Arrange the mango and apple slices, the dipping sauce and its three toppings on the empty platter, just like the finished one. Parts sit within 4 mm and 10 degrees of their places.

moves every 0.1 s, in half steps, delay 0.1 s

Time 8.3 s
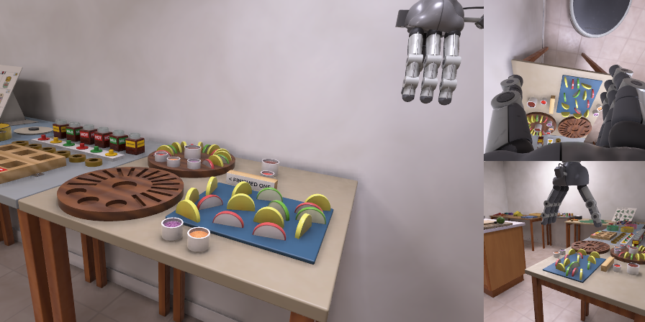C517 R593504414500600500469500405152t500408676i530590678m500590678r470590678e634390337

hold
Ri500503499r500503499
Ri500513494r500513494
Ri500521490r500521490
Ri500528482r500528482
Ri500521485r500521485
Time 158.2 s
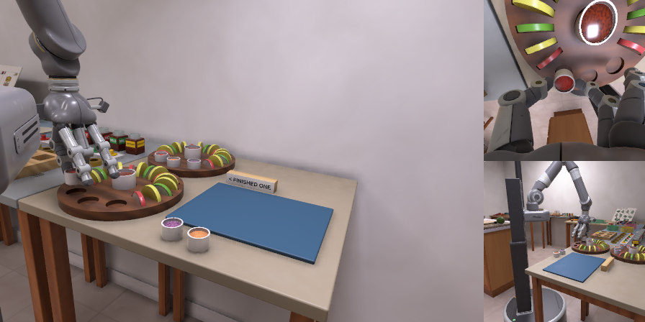C517 R406564420504600497582495443038t500468676i530612667m500529678r470611668e390408377

hold
R500500500
hold
hold
R501504498
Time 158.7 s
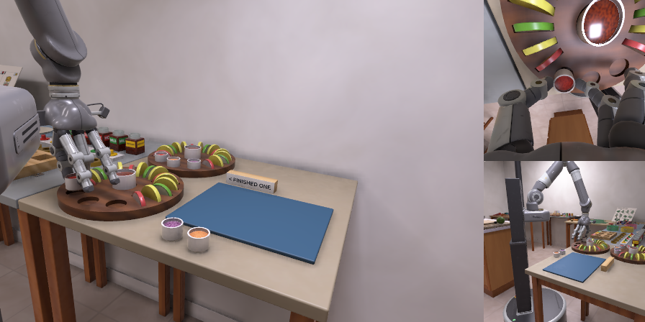C517 R406565420504600497582495443038t500468676i530612667m500529678r470611668e391409378

R503508497501500498500
R503508497
R501508498
R500510500
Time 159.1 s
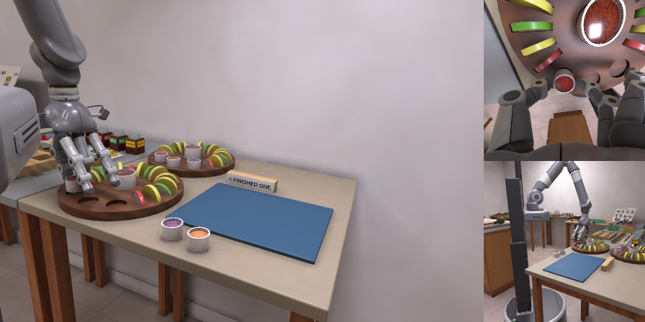C517 R406567420505600497582495443038t500468676i530612667m500529678r470611668e391410379

R500512500
R500510500
R500506500t500503499i500499500m500496499
Rt500501500m500499500
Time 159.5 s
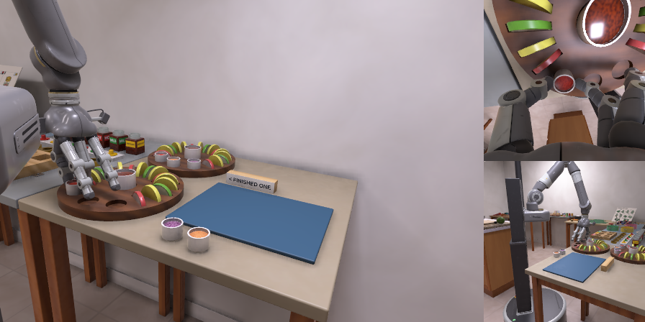C517 R406569420505600497582495443038t500468676i530612667m500529678r470611668e391411381

Rt500499500i500501500m500501500
Rt500498500i500501500m500502500
Rt500496500m500503500
Rt500496500m500504500
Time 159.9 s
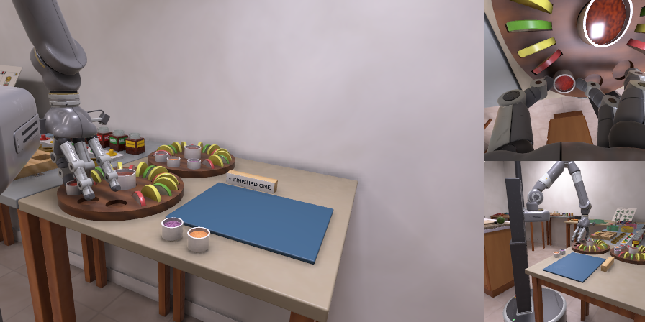C517 R406570420505600497582495443041t500467676i530612667m500531678r470611668e391411381

Ri500504497r500504497
Ri500508493r500508494
R500496500t500498500i500510492m500502500r500510492
R500480500i500509493r500509493
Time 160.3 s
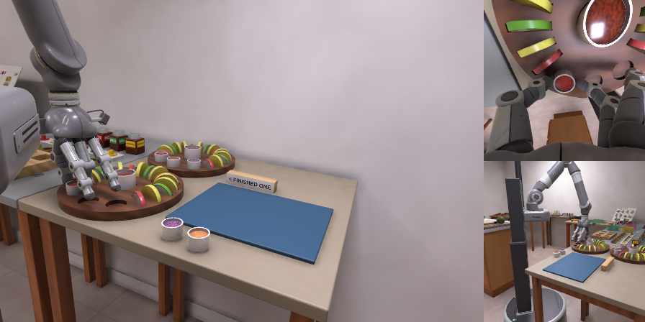C517 R406569420505600497582495443048t500463676i530616664m500535678r470616664e391411381

R500462500i500507495r500507495
R505450497500502500500
R515450492500504500500i500501499r500502498
R545464478500510500500i500501499
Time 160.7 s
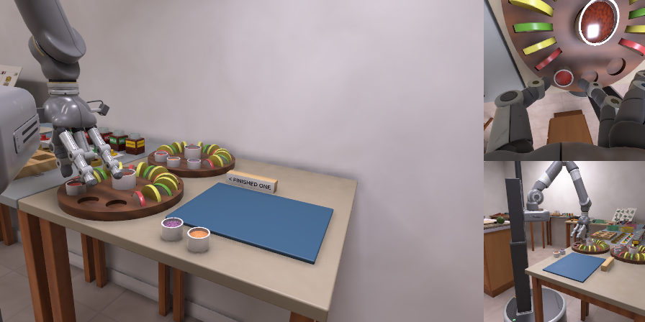C517 R407561419504600498582495442050t500462676i530623658m500536678r470624658e392405373

R576480463500516500500i500502498r500502498
R597490451499524502500r500504496
R606496446499528502500
R609500443498532499500i500503497
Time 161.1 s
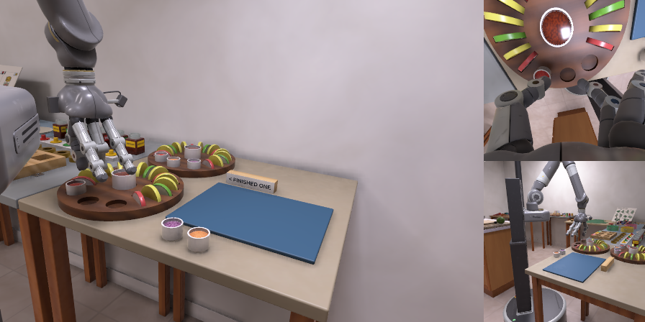C517 R424557410503600497573496431050t500462676i530622659m500536678r470622660e403400370

R610500444498534499500
R608500445498534499500r500503497
R610500444498534499500
R609502443498532499500e567500505
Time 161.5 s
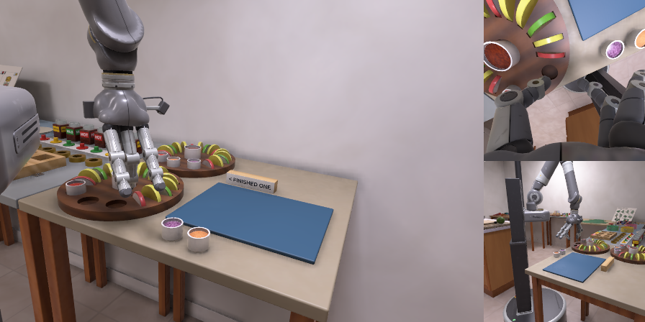C517 R448557398502600496553495415050t500462676i530622659m500536678r470622660e416399371

R603508444498528499500r500505496e570506507
R584522454498520499500
R558534468498514499500r500504497
R529540485r500501499
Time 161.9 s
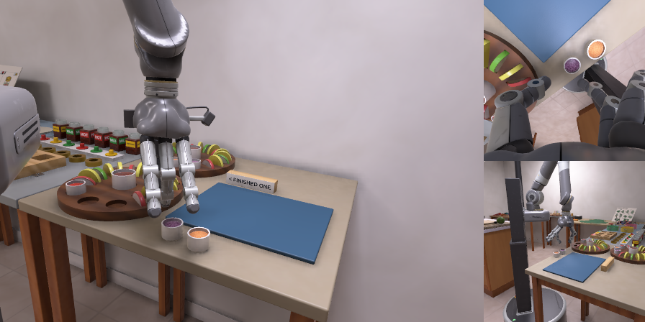C517 R468560386501600495536495407050t500462676i530622659m500536678r470625657e431402374

R508538497501502498500
R500524500r500499501
Rr500501499
R498500499
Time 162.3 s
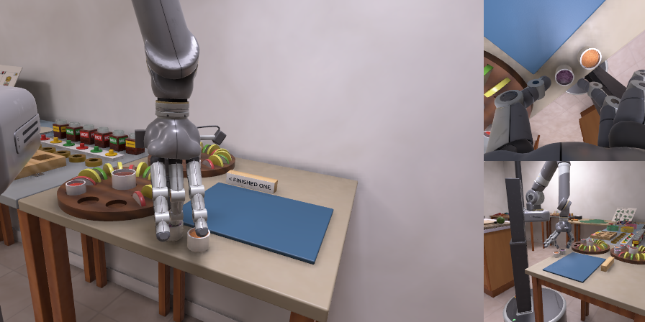C517 R471567385501600495534495406050t500462676i530622659m500536678r470624658e436405377

Rr500501499
hold
hold
R500512500r500502498
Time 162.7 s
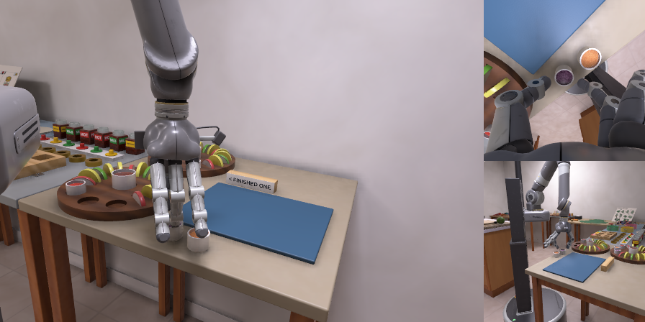C517 R471566385501600495534495406050t500462676i530622659m500536678r470623658e436405377

R500524500
R503528500
R500526500t500504500i500502498m500495500r500502498
Rt500505500
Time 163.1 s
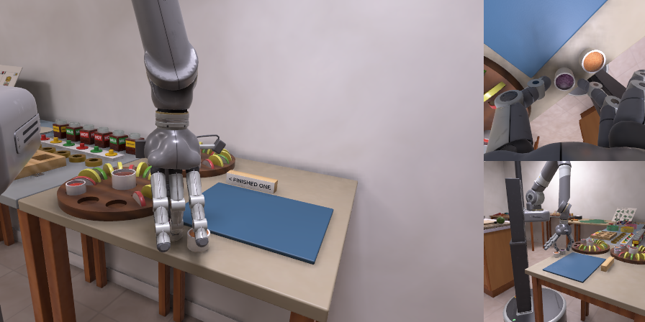C517 R471572385501600495534495406049t500463676i530622659m500535678r470623659e441409380

R500504500m500494500r500502498
Rt500505500i500503497m500494500
Rt500505500m500494500
Rt500501500m500499500
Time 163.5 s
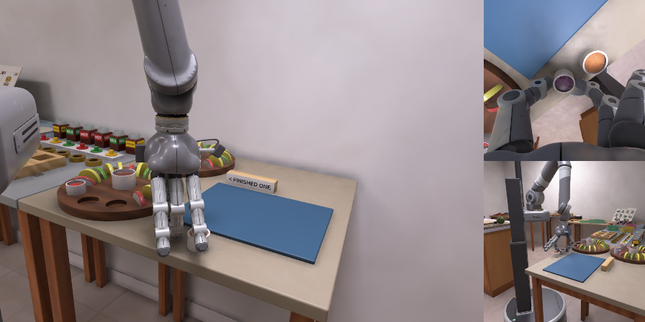C517 R471573385501600495534495406038t500468676i530621660m500529679r470622659e441409380

Rt500502499i500502498m500495498r500501499
Rt500502499i500499500r500499501
R500496500t500504499i500499501m500494498r500497502
R500482500i500499501m500495499r500497502
R500464500r500497502
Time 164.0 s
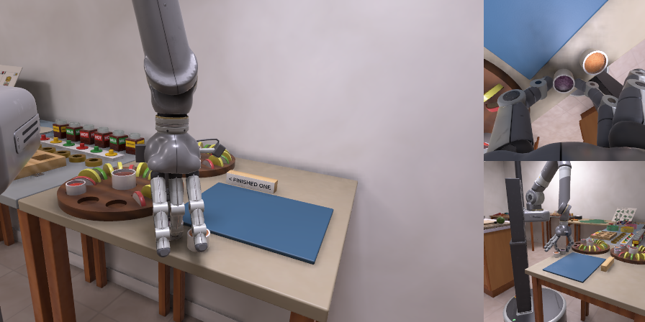C517 R471572385501600495534495406038t500467676i530617664m500528678r470619662e440408379

R498446499i500499500r500494504
R493438502r500493505
R476440516500502500500
R454446529498504499500i500495503
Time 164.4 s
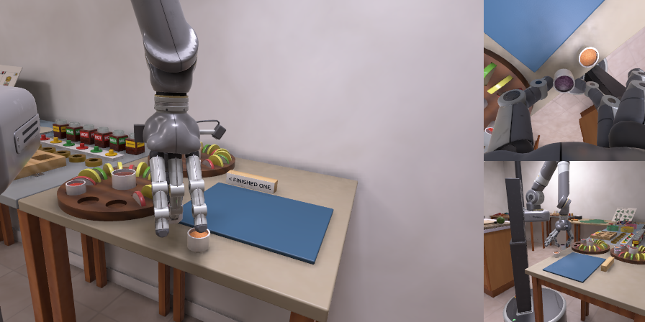C517 R470560386502600496534496406038t500468676i530616664m500529678r470613666e428401372

R430464543497506500500
R409482554499506502500
R403496559500506500500
R404502557500506500500
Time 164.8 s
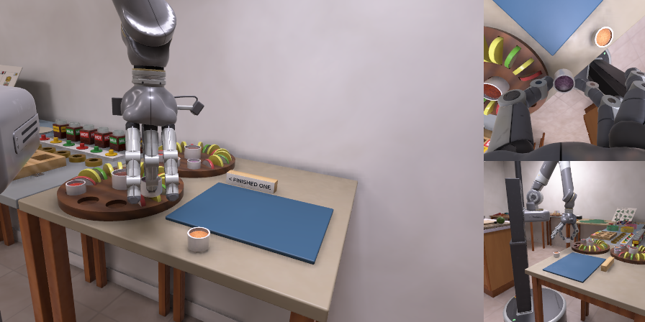C517 R453553396501600495529495405038t500468676i530612667m500529678r470611667e411399369

R412512551500506500500
R430520543500504500500
R457532526
R482542511500502503500
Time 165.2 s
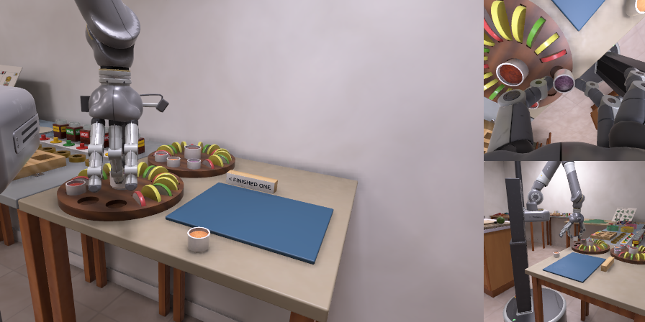C517 R436557406502600494526494404038t500468676i530611667m500529678r470611667e401403374

R497544503e523522538
R503538500502500501500
R501520498
hold
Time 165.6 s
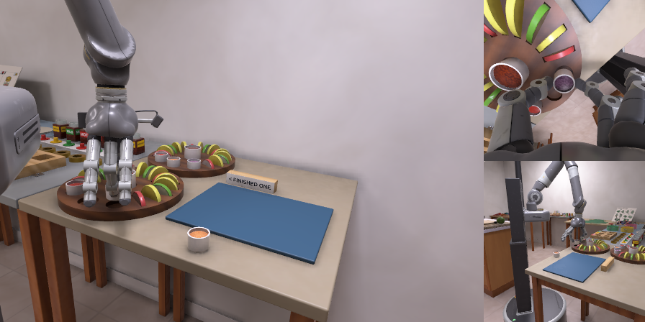C517 R435566407501600494525494403038t500468676i530611667m500529678r470611667e404407381

hold
hold
hold
R500500500
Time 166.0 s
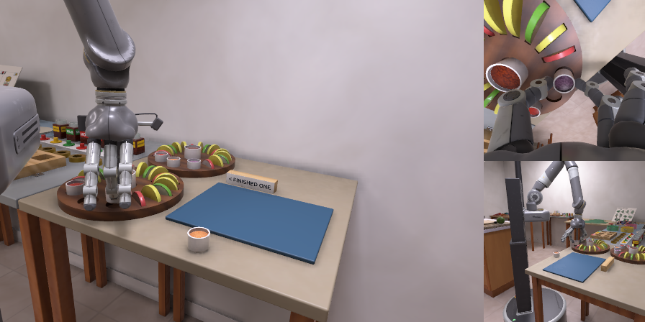C517 R435566407501600495525495403038t500468676i530611667m500529678r470611667e404407381

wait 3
R503500500
hold
R500500500
hold
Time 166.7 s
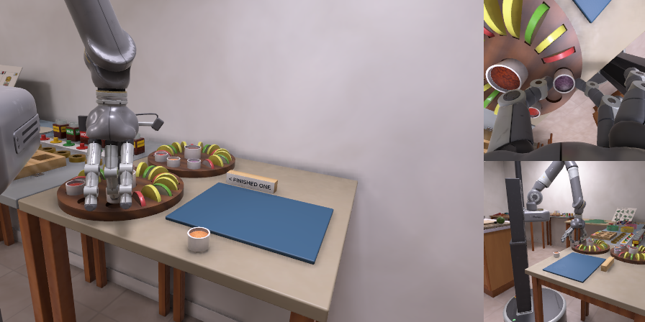C517 R435566407501600495525495403038t500468676i530611667m500529678r470611667e405407381

hold
R500504497
R498506496501500498500
R498508496
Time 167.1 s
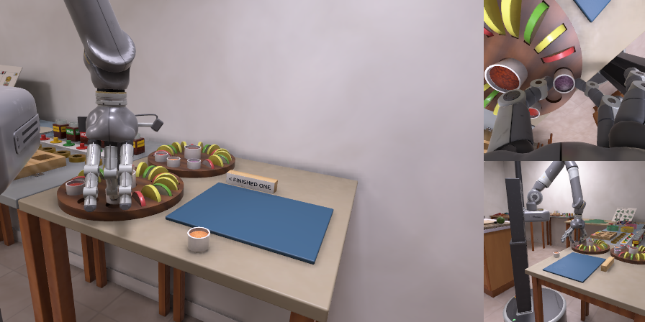C517 R435567407502600495525495403038t500468676i530611667m500529678r470611667e405407381

R498508499
R500510500
R500512500
R500510500
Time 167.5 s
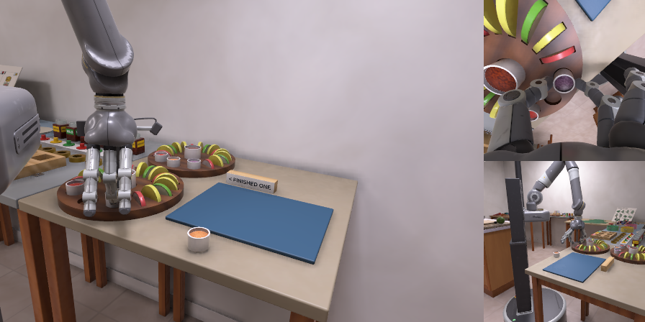C517 R435569406502600495525495403038t500468676i530611667m500529678r470611667e406409383

R500506500t500503499i500499501m500496499
Rt500501500i500500501m500499500
Rt500499500i500501500m500501500
Rt500497500i500500499m500502500
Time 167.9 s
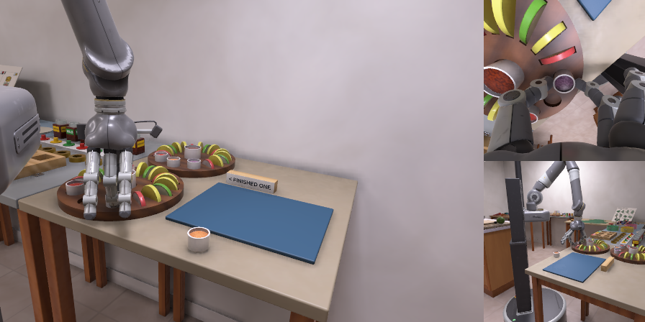C517 R435570406502600495525495403039t500467676i530612667m500530678r470611667e406409384

Rt500496500m500503500
Rt500496500m500504500
Ri500504497m500504500r500504497
Ri500507495r500508494
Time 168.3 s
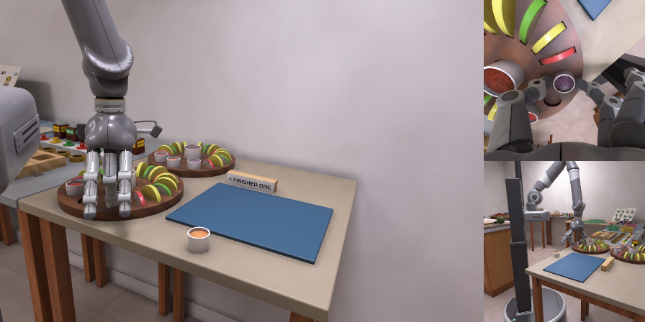C517 R435570406502600495525495403047t500464676i530611666m500534678r470612667e406409384

R500496500i500508495r500510492
R500482500i500507495r500509493
R500466500t500499500i500506496m500501500r500506495
R501454498i500505496r500504497
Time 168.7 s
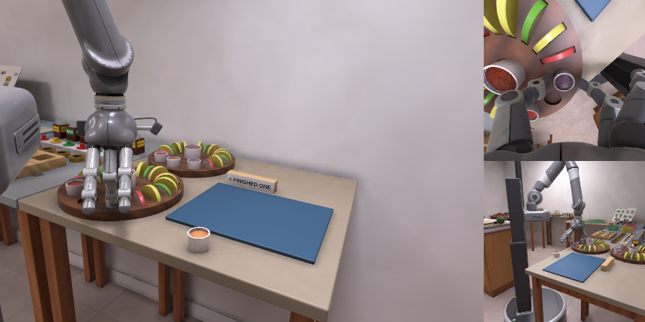C517 R435566406502600495525495403049t500463676i530620660m500535678r470622659e404407380

R510452495
R534462482500502500500i500502498
R561476465
R583488452500504500500i500501499
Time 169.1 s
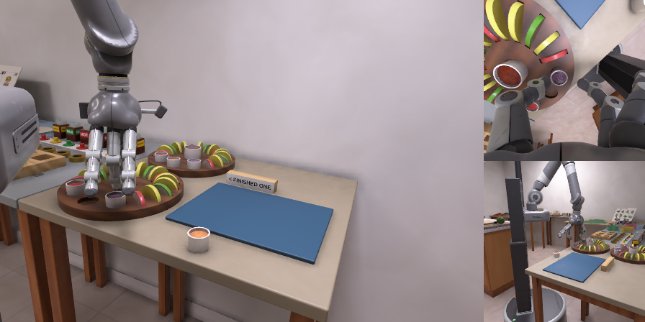C517 R442557402502600496524496403050t500462676i530624657m500535678r470624657e407401373

R594496446499506502500
R599500445499506502500
R600500444498506499500
R599502442498506499500
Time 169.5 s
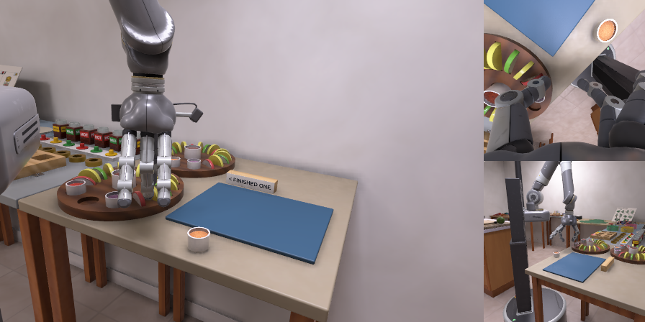C517 R463557390501600495520495402050t500462676i530624657m500535678r470624657e421400372

R596506443498504499500
R590522450498504499500
R575536459498504499500e581526513
R546542474e568526513
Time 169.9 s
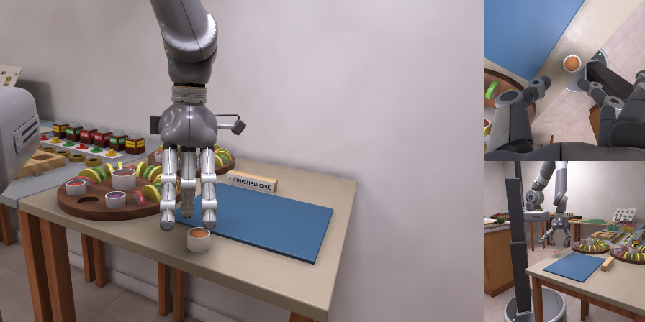C517 R482561379500600495517495402050t500462676i530624657m500535678r470624657e438404374

R522538487501502498500e545522515
R504522495e522514511
Re506504502
hold
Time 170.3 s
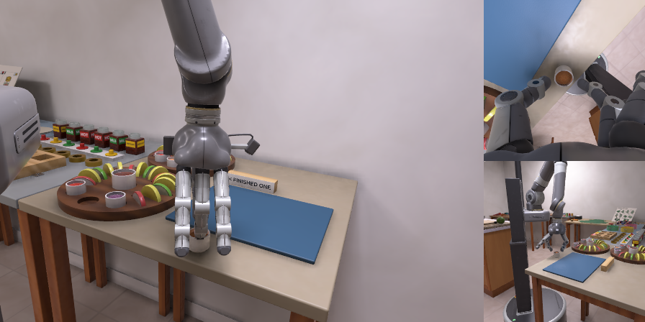C517 R485567377501600495516495401050t500462676i530624657m500536678r470624657e445407376

hold
hold
R500514500
R500526500
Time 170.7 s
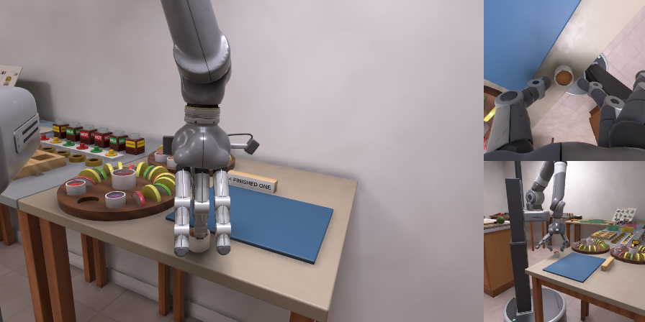C517 R485568377501600495516495401050t500462676i530624657m500536678r470624657e445408377

R500528500
R500524500t500504500m500495500
R500514500500500500500t500505500m500494500
Rt500505500
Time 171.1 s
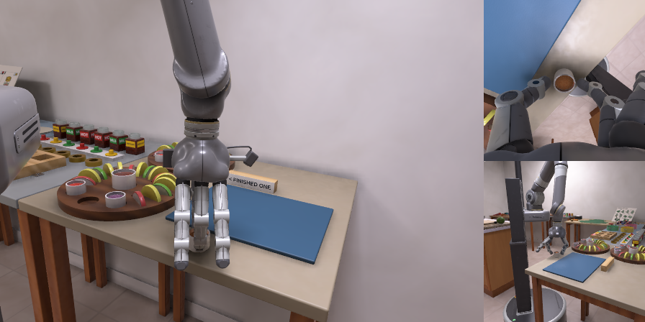C517 R485573377501600495517495402045t500464676i530624657m500532678r470624657e450411379

Rt500505500m500494500
Rt500505500m500494500
Rt500501500m500498499
Rt500503499i500496503m500495498r500496503
Ri500494505r500494505
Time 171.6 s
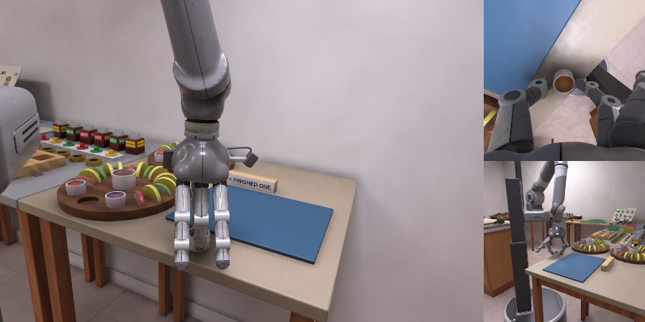C517 R485573377501600495516495401039t500467676i530624657m500529678r470624658e450411379

R498496499t500505499i500493506m500493499r500493506
R500478500i500495504m500494499r500492506
R499456502i500494505r500493505
R485432508t500504499i500493505
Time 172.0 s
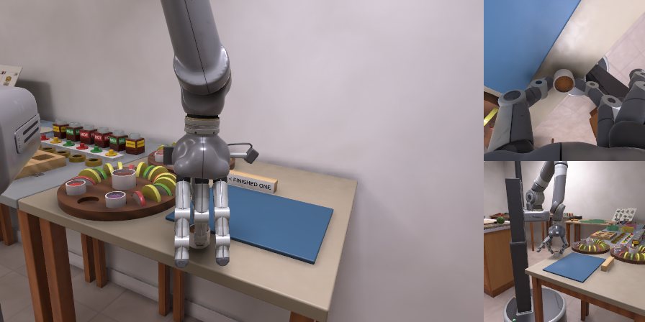C517 R485568377501600495516495401038t500468676i530617663m500529679r470614665e445408377

R469418518500498500500r500496502
R443432536
R419458552499496502500e418476480
R403482562497496500500e424488490
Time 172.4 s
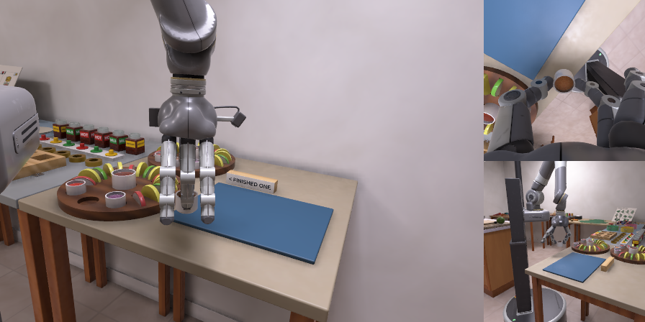C517 R473554385501600495518495402038t500468676i530611667m500529679r470610667e426399370

R394496562497496500500
R388500560500496500500
R387500556502494501500
R386500547
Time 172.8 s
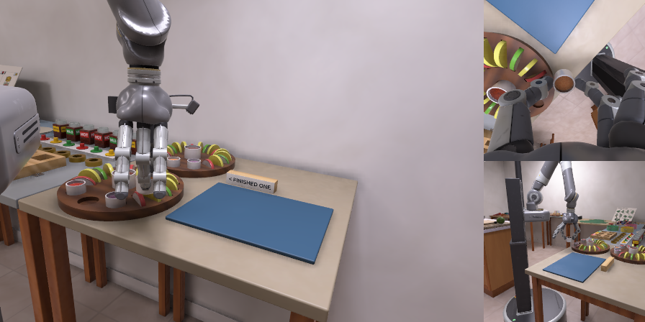C517 R449553398502600495521494402038t500468676i530611667m500529679r470610667e410399370

R386500545502496501500
R387506540502496501500
R392514534500496503500
R420530523
